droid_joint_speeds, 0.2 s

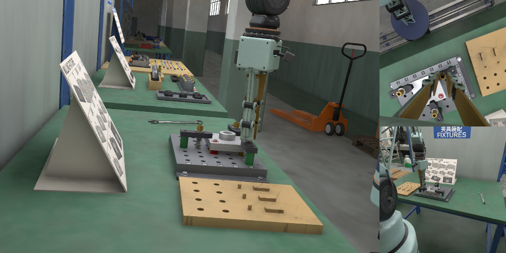R joints -17 36 120 0 23 -133, 650 190 102, 0 0 -100, 50 87 0, 24. Torso joints 161. Camera 944 1317 351, -12 -97 -22, -99 10 10

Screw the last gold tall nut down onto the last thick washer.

[0.00, -0.01, 0.01, 0.00, 0.00, 0.02, 0.92, 0.000]
